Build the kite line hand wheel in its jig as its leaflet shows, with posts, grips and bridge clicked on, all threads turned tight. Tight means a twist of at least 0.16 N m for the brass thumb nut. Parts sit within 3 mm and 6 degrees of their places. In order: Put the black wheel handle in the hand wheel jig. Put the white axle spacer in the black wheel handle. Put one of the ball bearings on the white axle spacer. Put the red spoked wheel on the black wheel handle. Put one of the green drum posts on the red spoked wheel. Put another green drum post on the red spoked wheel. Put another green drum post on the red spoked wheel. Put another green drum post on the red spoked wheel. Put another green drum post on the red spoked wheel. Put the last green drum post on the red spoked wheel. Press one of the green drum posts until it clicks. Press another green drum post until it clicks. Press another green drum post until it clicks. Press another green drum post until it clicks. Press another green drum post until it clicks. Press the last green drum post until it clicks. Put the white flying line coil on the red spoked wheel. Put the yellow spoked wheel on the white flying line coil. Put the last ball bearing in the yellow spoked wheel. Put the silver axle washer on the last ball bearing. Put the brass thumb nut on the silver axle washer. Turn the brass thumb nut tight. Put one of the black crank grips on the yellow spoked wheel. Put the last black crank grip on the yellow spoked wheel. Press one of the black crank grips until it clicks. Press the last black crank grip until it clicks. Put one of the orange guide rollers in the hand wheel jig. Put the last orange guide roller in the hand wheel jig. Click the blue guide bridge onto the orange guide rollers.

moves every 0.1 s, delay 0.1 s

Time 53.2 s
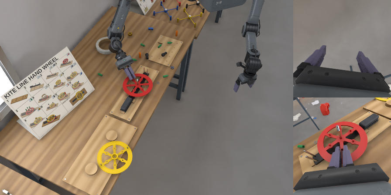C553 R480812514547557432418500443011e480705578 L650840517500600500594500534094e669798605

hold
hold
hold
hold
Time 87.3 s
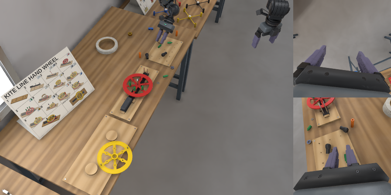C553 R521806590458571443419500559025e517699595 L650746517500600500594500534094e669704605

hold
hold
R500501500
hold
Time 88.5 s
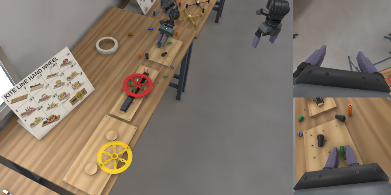C553 R522817591458571444420500560025e523702601 L650746517500600500594500534094e669704605

R500500499500500500475
hold
R500500500
hold
hold
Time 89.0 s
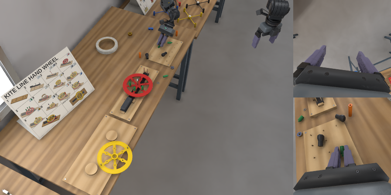C553 R522817591458571443420500560012e523702601 L650746517500600500594500534094e669704605

hold
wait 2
R498487496502504499500
R494476490505509497500
R487480481508516493500
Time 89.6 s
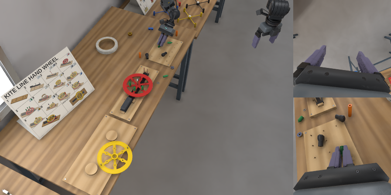C553 R521814590457573447423500563011e515698596 L650746517500600500594500534094e669704605

R486490475509521489500
R487495472509523487500
R487496472509523486500
R486496471508524485500
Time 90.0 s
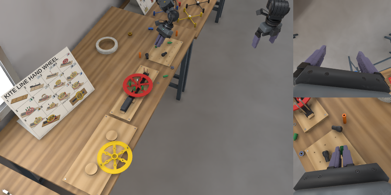C553 R515809579456585471446501584011e497682590 L650746517500600500594500534094e669704605

R484496469507526483500
R482495468506528482500
R481495468505529481500e489482490
R482495469503529480500
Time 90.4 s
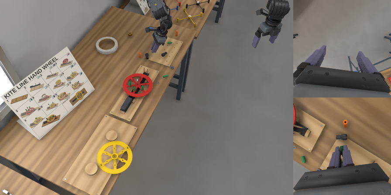C553 R508808566473596493483502598011e490672588 L650746517500600500594500534094e669704605

R482495469501529480500
R481495470499529481500
R482495468496528481500
R483496468494528482500
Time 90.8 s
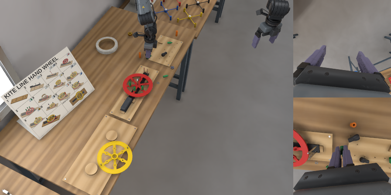C553 R501805552501600499527501596011e488669586 L650746517500600500594500534094e669704605

R483496469492528483500
R483496469489528484500
R482496468487528485500
R482496468486528486500
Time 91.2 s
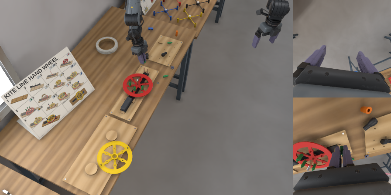C553 R493804538523595480565501576011e490673590 L650746517500600500594500534094e669704605

R483496468485528488500
R483497468484529490500
R483497469483529492500
R483499471483527494500
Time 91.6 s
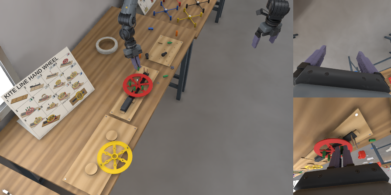C553 R485802524523583449591500541011e497683596 L650746517500600500594500534094e669704605

R486506476486521497500
R492511483490515499500
R497509491495508500500
hold
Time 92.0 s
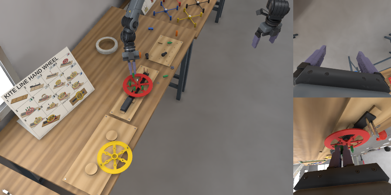C553 R480805515510570430599500514011e507692594 L650746517500600500594500534094e669704605

R499501499
hold
hold
hold
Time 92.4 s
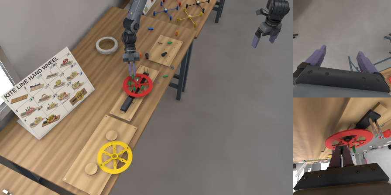C553 R480805514509570429599500513011e507692593 L650746517500600500594500534094e669704605

R499502501
R499504501
R500504500
R500504500
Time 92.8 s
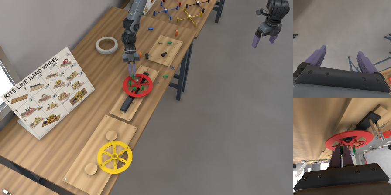C553 R480806514509570429599500513011e508693591 L650746517500600500594500534094e669704605

R500505500
R501505500
hold
R500501500
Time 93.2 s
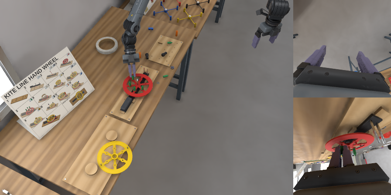C553 R480808514509570429599500513011e510694589 L650746517500600500594500534094e669704605

hold
hold
hold
R500500501500500500510
hold
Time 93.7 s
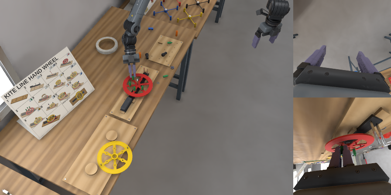C553 R480808515509570430599500513011e510694589 L650746517500600500594500534094e669704605

hold
hold
hold
hold
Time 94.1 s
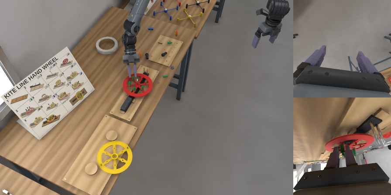C553 R480808515509570430599500513021e510694589 L650746517500600500594500534094e669704605

R500496500
R500482500
R500471500500501500500e481485541
R511473503501509500500e493491550
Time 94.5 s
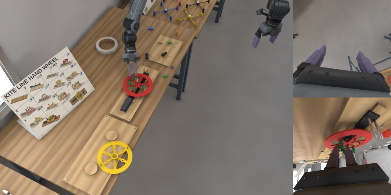C553 R480801515508571430599500512021e505690599 L650746517500600500594500534094e669704605

R526482506501519500500e509501553
R535490509501527499504
R539498509502532499500
R542503509503534499500
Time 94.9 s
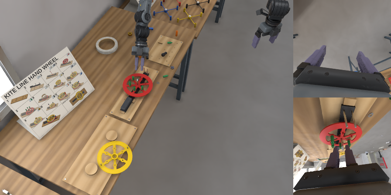C553 R493796518483573434597500475021e514694620 L650746517500600500594500534094e669704605

R544505510502535499500
R544506511502535499500
R545507511502535498500
R545507510502535498500
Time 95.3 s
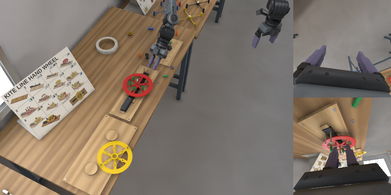C553 R512798523454576453571500430025e541705622 L650746517500600500594500534094e669704605

R545509510502535497500e557518466
R540515508502530498500
R526525504501519499500
R513527501501509500500
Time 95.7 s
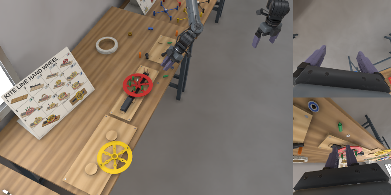C553 R528805527443579477536499407025e561711607 L650746517500600500594500534094e669704605

R503516501
R501505500
R501501500
hold
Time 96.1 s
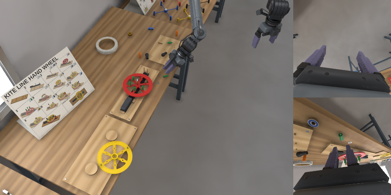C553 R528810527442579480533500406025e563711603 L650746517500600500594500534094e669704605

hold
hold
R501514500
R501526499500501499500
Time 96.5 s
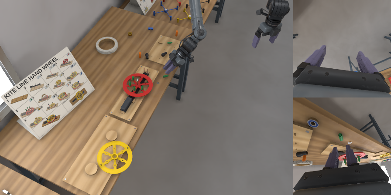C553 R529812527442579480533500406025e564711601 L650746517500600500594500534094e669704605

R501525498
R500517499
R500509501
hold
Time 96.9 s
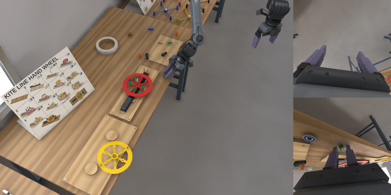C553 R529820527442579480532500405025e565711594 L650746517500600500594500534094e669704605

hold
R500500500500500500475
hold
hold
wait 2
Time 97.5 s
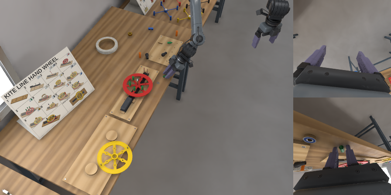C553 R529820527442579480532500405017e565711594 L650746517500600500594500534094e669704605

hold
hold
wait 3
R498487499501495498500
R495476497502489495500
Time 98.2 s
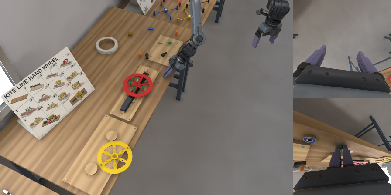C553 R529820527443579480533500406011e564712597 L650746517500600500594500534094e669704605

R490480496505479490500
R488488491508470486500
R487492490511465485500
R488493491514463486500
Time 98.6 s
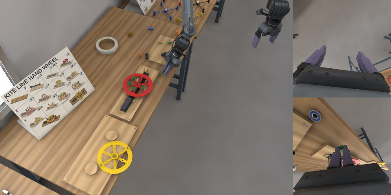C553 R525812524465589472564501423011e549709612 L650746517500600500594500534094e669704605

R488494491516464488500
R487494491517464490500
R487494491518464492500
R488494491520465494500
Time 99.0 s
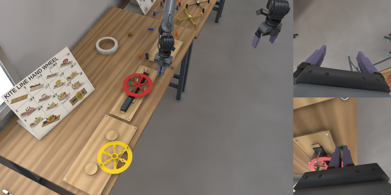C553 R520809520493598483595502469011e536708602 L650746517500600500594500534094e669704605

R488495490520465498500
R488495490520464500500
R488494492520464503500
R487493491519465506500
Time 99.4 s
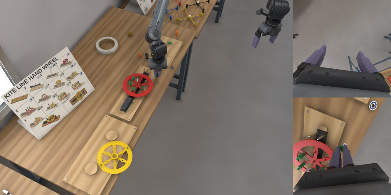C553 R514807517496599511597501523011e528702578 L650746517500600500594500534094e669704605

R487494491518465509500
R487494491516465511500
R487494491514465513500
R487495492513465515500
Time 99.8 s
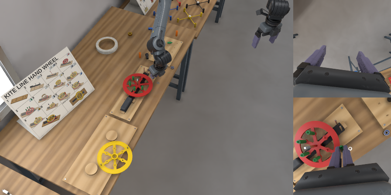C553 R508804513471592528571501570011e528696561 L650746517500600500594500534094e669704605

R488495491510465516500
R488494491508465517500
R487495492505465519500
R489497492503466519500
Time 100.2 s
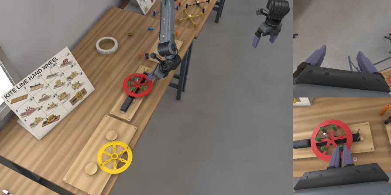C553 R503802508437576515525501597011e527695559 L650746517500600500594500534094e669704605

R492505495502472515500
R494511496500480510500
R497509497499489505500
R499504499
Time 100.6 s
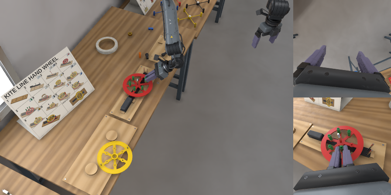C553 R499804506422562490487501599011e528695558 L650746517500600500594500534094e669704605

hold
R500501500
hold
hold
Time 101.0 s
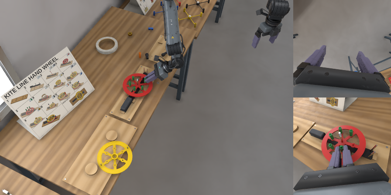C553 R499805506422561488486501599011e529695558 L650746517500600500594500534094e669704605

R500501500
R500503500
R501505500
R501505500
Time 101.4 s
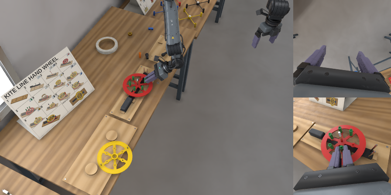C553 R499806506422561488486501599011e531696558 L650746517500600500594500534094e669704605

R501505500
R500504500
R500503500
hold
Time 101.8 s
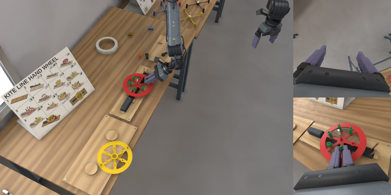C553 R499808506422561488486501599011e534697557 L650746517500600500594500534094e669704605

hold
hold
hold
R500500500500500500510
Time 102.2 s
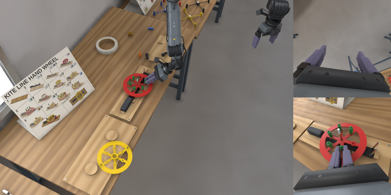C553 R499808506422561488486501599011e534697557 L650746517500600500594500534094e669704605

hold
hold
hold
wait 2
R500499500
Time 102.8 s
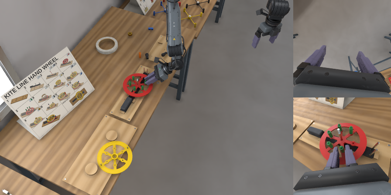C553 R499808506422561488486501599021e534697557 L650746517500600500594500534094e669704605

R500488501
R500472502e462484504
R501468509501496498500e451479511
R508475520502490494500 L500500500
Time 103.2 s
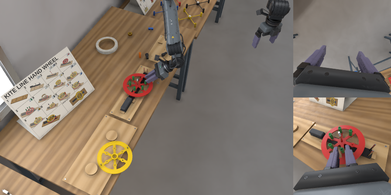C553 R500800507422562488485501599021e520691560 L650746517500600500594500534094e669704605

R513486532502486492524
R516496538503483490500
R519505543505480489500
R520508546506479489500
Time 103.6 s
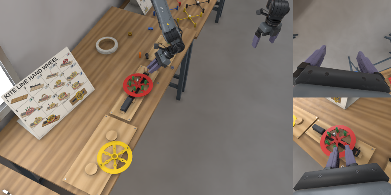C553 R506795520436572474463501593021e502679566 L650746517500600500594500534094e669704605

R519509548507480489500
R519508547507480489500
R519508546508479489500
R519508545509479490500
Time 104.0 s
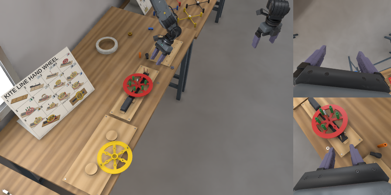C553 R514799541458584465436500577045e496671565 L650746517500600500594500534094e669704605

R519508544509480491500
R519508545510480492500
R519507545510479493500
R519507544511480494500
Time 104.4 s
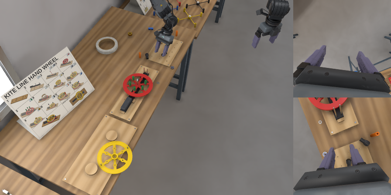C553 R523802561480593469416500554045e495671567 L650746517500600500594500534094e669704605

R520508545512480494500
R520508545512480495500
R519507545512480497500
R519507544512479498500
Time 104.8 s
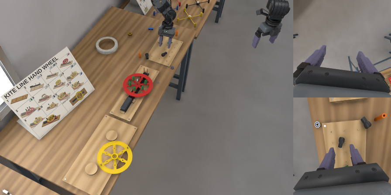C553 R531806581495598482403500525045e497674568 L650746517500600500594500534094e669704605

R518507541512481498500
R515506536510484499500
R511505526508488500500
R506504513504494500500
